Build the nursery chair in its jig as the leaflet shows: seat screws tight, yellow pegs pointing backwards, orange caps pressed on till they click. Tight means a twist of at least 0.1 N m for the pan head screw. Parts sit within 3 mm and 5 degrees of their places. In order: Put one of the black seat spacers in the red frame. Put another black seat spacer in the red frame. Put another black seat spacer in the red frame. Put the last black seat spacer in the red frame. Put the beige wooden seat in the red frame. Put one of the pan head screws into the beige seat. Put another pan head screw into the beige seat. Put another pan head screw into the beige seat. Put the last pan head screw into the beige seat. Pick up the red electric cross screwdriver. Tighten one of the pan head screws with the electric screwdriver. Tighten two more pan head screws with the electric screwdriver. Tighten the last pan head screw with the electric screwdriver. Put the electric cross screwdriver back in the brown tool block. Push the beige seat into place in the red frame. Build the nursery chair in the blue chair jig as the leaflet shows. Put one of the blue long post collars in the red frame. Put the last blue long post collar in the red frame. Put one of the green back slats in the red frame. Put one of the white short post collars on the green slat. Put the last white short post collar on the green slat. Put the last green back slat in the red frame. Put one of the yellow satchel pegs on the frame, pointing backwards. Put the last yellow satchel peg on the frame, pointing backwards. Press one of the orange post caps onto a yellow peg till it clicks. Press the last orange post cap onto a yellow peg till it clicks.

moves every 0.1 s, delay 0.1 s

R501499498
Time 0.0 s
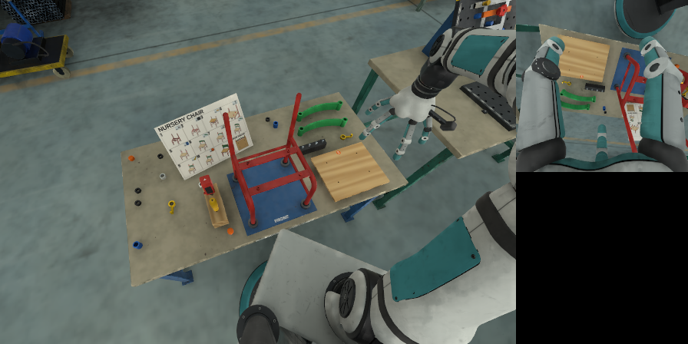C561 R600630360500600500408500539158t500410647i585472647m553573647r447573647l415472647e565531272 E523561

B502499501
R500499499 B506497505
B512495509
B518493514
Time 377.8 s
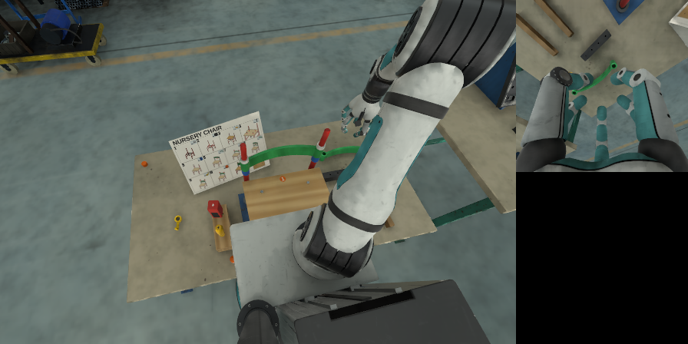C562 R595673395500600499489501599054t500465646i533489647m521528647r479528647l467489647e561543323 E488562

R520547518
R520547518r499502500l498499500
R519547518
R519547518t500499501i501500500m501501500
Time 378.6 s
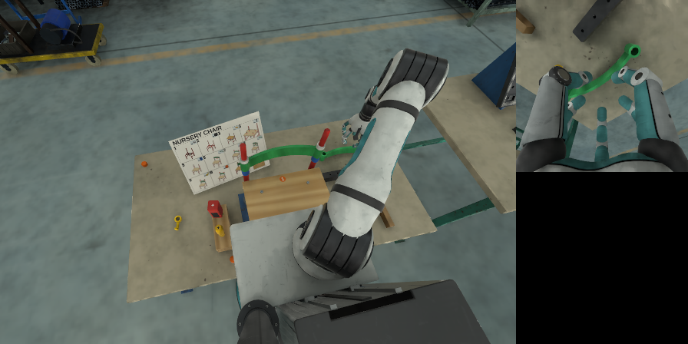C562 R613714411500600499489501599059t500462647i535489647m522530647r478530647l465488647e577577346 E488562

R518544517
R514537513
R509527509
R504515505
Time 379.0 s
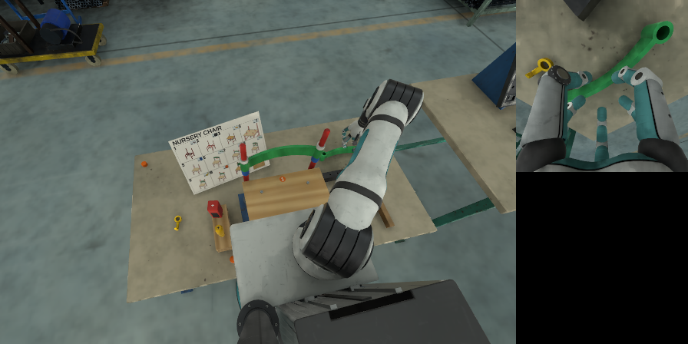C562 R620732417500600499489501599059t500462647i535489647m522530647r478530647l465488647e582599351 E488562

R501505502
R500500500
hold
hold
hold
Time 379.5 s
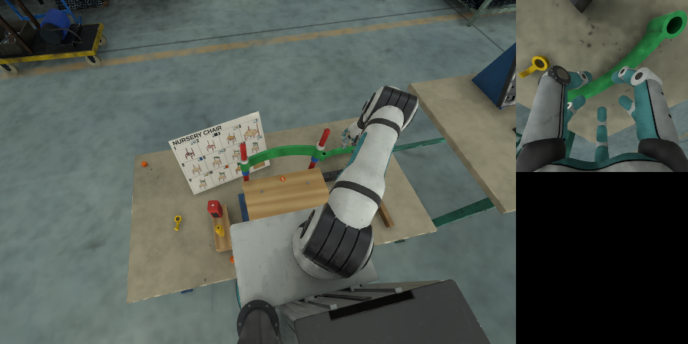C562 R621735419500600500489500599059t500462647i535489647m522530647r478530647l465488647e583605352 E488562

hold
R498498499
R498497498
hold
R499499499
hold
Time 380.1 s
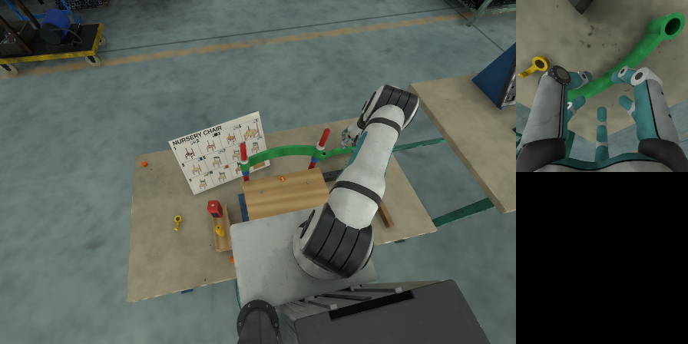C562 R620735418500600500489500599059t500462647i535489647m522530647r478530647l465488647e583604352 E488562

R499500499
R499504500500499500500
R499511500t500501500m499499500
R498516500
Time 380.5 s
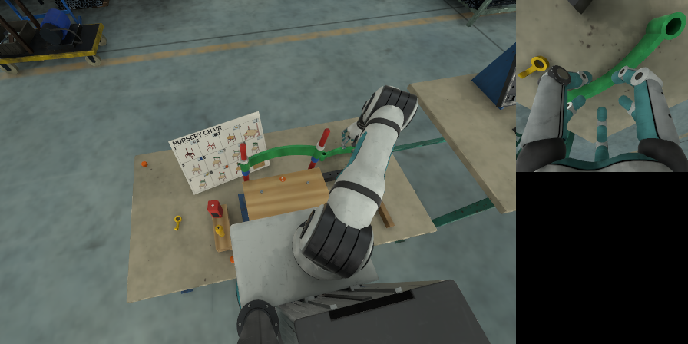C562 R620736419500600500488500599059t500462647i535489647m522530647r478530647l465488647e583605352 E488562

R498517501t500502500i499500500r501499500l501501500
R498515500m499499500
R499513499t500502500i498501500m499499500r501498500l502501500
R500511499
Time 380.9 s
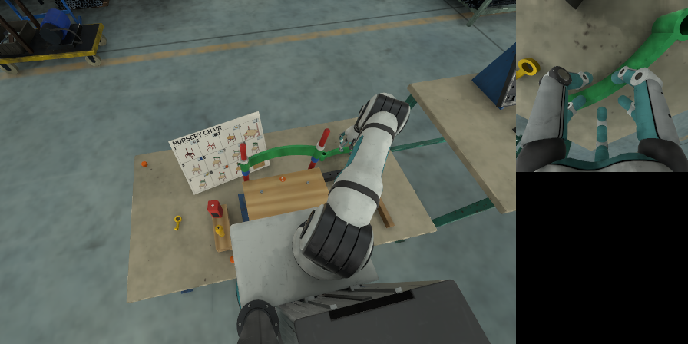C562 R620743419500600499488501599057t500464647i535489647m521529647r478530647l465489647e583612353 E488562

R500509499
R499505499
R499501499
hold
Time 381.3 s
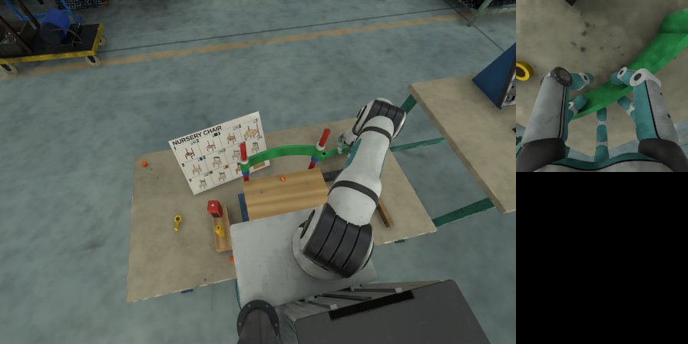C562 R620748419500600499488500599054t500465647i534489647m521529647r479528647l466489647e583617353 E488562

Rt500502500i497501500m499498500r502498500l503501500
Rt500505500i494502500m497495500r504495500l506502500
Rt500505500
Rt500505500i494502500m497495500r504495500l506502500
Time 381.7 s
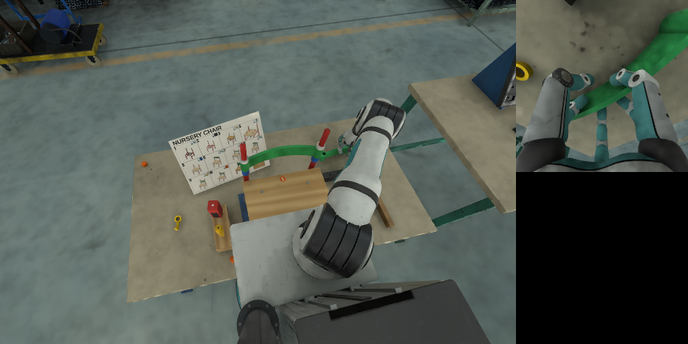C562 R620748419500600500488500599048t500468647i530490647m519526647r481526647l470490647e583617353 E488562

Rt500505500i494502500m496496500r504495500l506502500
Rt500505500i494502500m496496500r504495500l506502500
Rt500505500i494502500m496495500r504495500l506502500
Rt500505500i494502499m497495499r504495499l506502499
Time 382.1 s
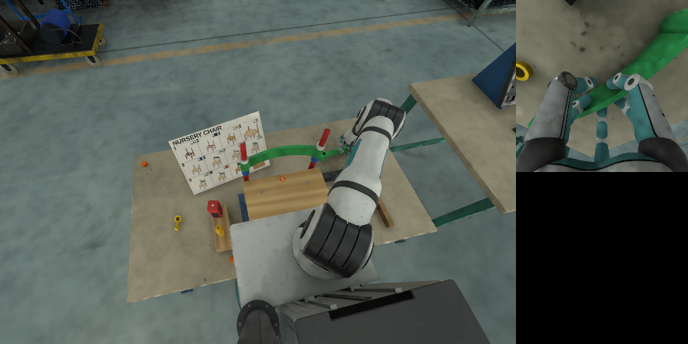C562 R620748419500600500488500599035t500474647i524493647m515521647r485520647l476493647e583617353 E488562

Rt500505500i494502499m497495499r504495499l506502499
Rt500505500i494502499m497495500r501498499l506502499
Rt500505500i494502500m500499500l505502500
Rt500505500i494502500r500499499l505502500
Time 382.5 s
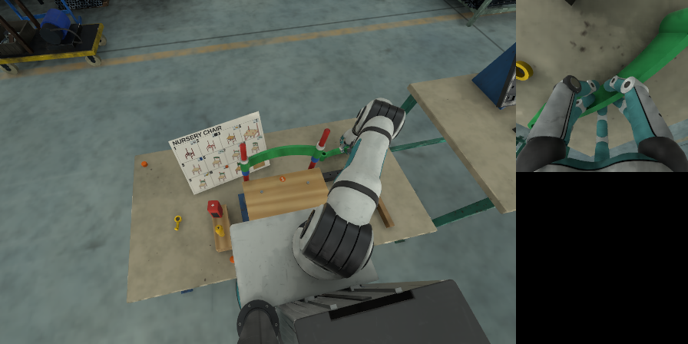C562 R620748419500600500488500599026t500481647i518493647m513518647r487518647l482493647e583617353 E488562

Rt500505500i494503499m500500499l506503499
Rt500505500i493503499l506503499
Rt500505500i493503499l506503499
Rt500505500i494503499l506503499
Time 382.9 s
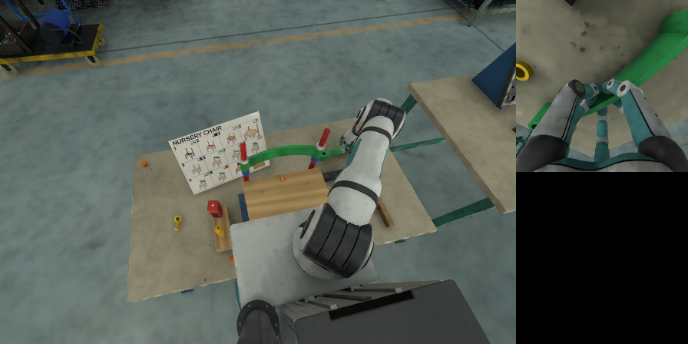C562 R620748419500600500488500599023t500487647i513495648m513519647r487519647l486495647e583617353 E488562

Rt500506499i492504500l506503499
Rt500506499i491504500l507503499
Rt500507499l509504501
Rt500504498i491503496m498496498r502495498l509503498
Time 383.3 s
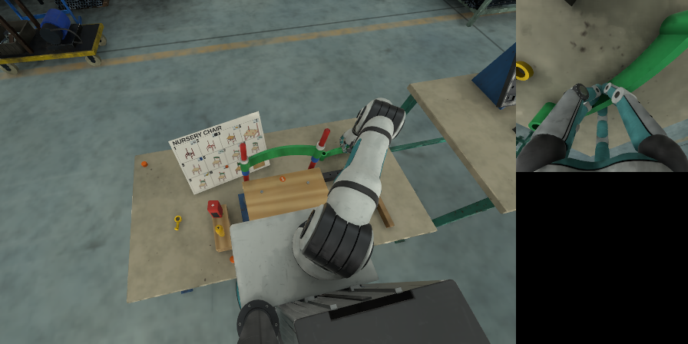C562 R620748419500600500488500599022t500490648i510496651m513520647r487519647l489496649e583617353 E488562

Rt500509494i485505489m494489494r507489494l513504490
Rt500514490i477507483m489483490r511482489l520507482
Rt500517488i473509479m487479486r514479486l524508479
hold
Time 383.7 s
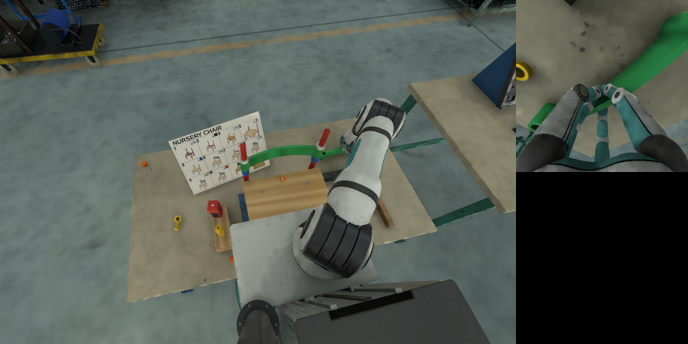C562 R620748419500600500488500599018t500492646i508497649m511518646r488518646l491497648e583617353 E488562

Rl523507482
hold
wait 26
R500490499
R499479499
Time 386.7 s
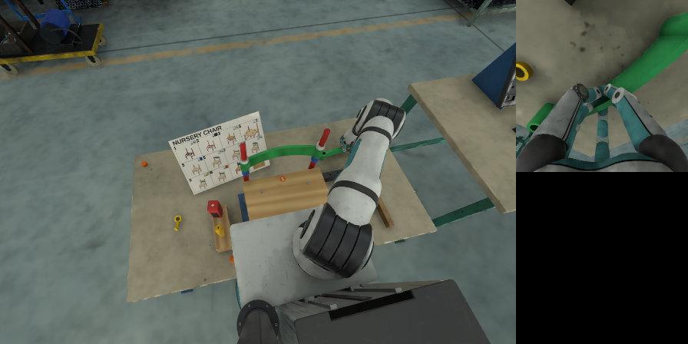C562 R620748419500600500488500599017t500492646i508498649m511518646r489518646l491497647e583617353 E488562

R497466498
R493458496500499500500
R487453493
R480451490m489481488
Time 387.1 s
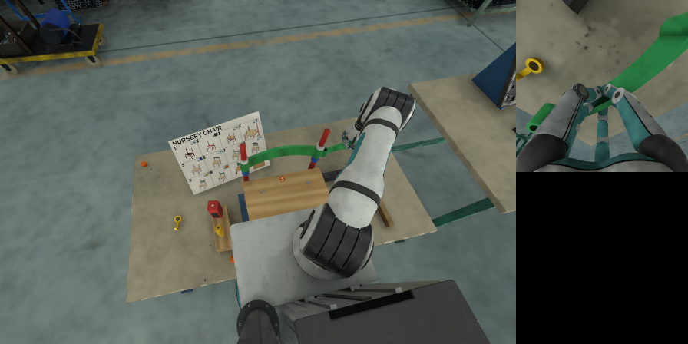C562 R618735418500600500488500599017t500492646i508498649m510518646r489518646l491497647e582603352 E488562

R476451488
R475452487500499500500
R475453486
R474452486499499501500
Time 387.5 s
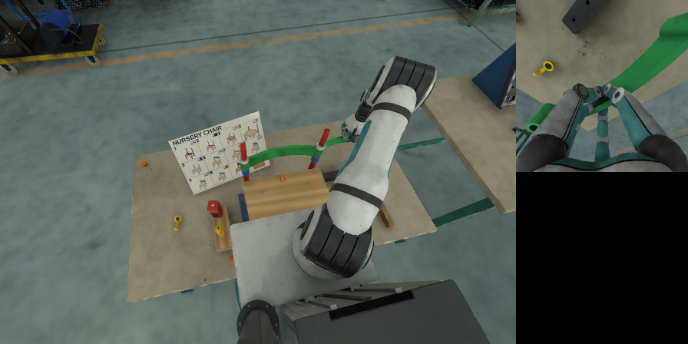C562 R609715414501600501487499599017t500492646i508498649m510518646r489518646l491497647e576580348 E488562

R473453487499499501500
R473453487
R473454486499499500500
R473454485499498500500
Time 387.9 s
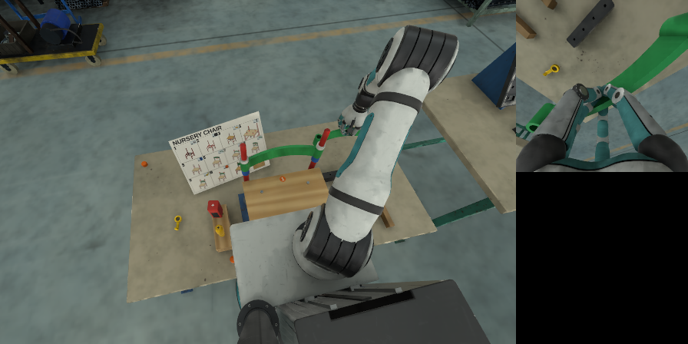C562 R598695408500600500486500599017t500492646i508498649m510518646r489518646l491497647e568562340 E488562

R473454485
R472454486500499501500
R472455486
R472455485499499501500
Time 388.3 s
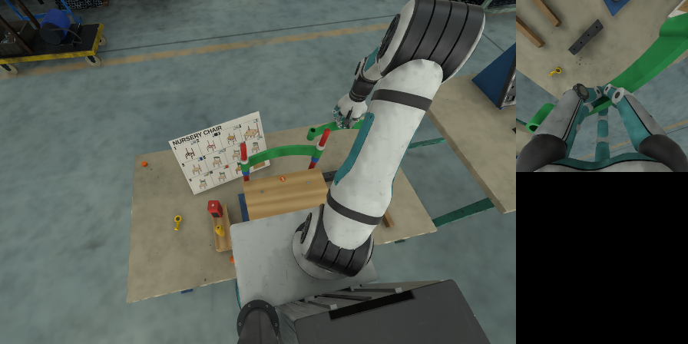C562 R586676403500600500483500599017t500492646i508498649m510518646r489518646l491497647e559547329 E488562

R472455485499499500500
R471456485500498500500
R470457484
R470458483
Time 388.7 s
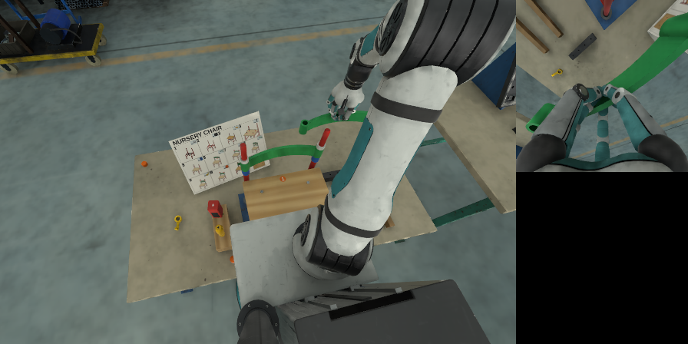C562 R574657396501600501482499598017t500492646i508498649m510518646r490518646l491498647e551536315 E488562

R468459482499499501500
R467461480
R465465478
R463468476500499500500
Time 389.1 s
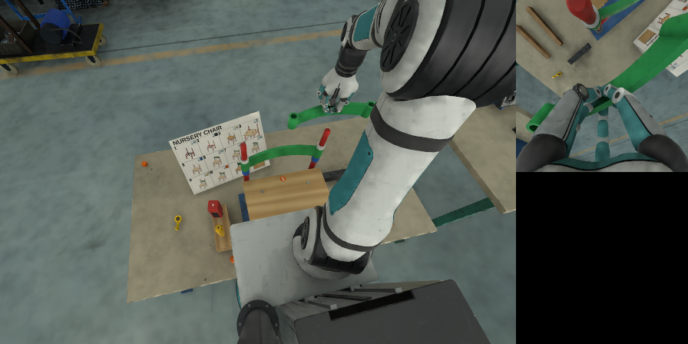C562 R560639389500600500480500598017t500492646i508498649m510518646r490518646l491498647e544530300 E488562

R461473474
R460477471499499501500
R460482470
R459486470
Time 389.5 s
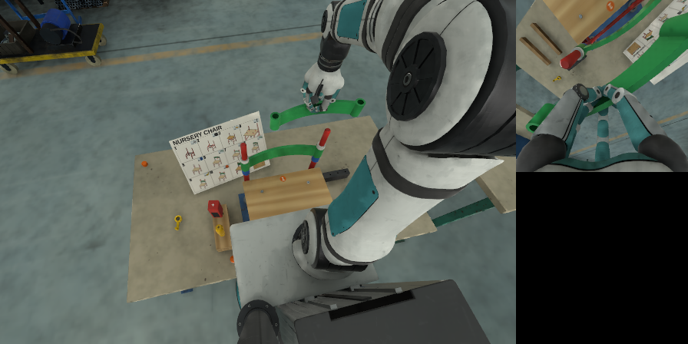C562 R544628378501600501479500598017t500492646i508498649m510518646r490518646l491498647e540526283 E488562

R460489470
R464491472
R472494479
R481497486
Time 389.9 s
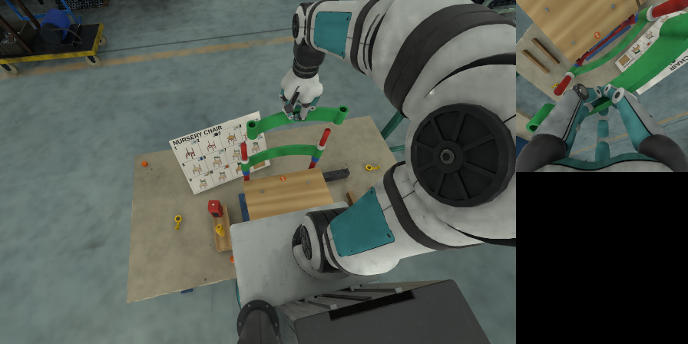C562 R526623365501600500479500598017t500492646i508498649m510518646r490518646l492498647e541526270 E488562

R491498494
hold
hold
hold
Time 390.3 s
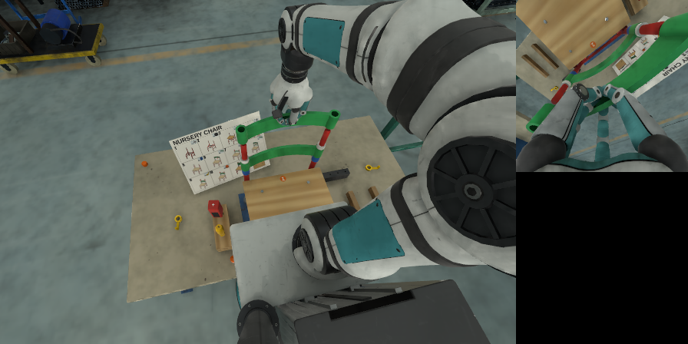C562 R521622362500600500479500598017t500492646i508498649m510518646r490518646l492498647e542527268 E488562

hold
hold
R502500500
R503500500
hold
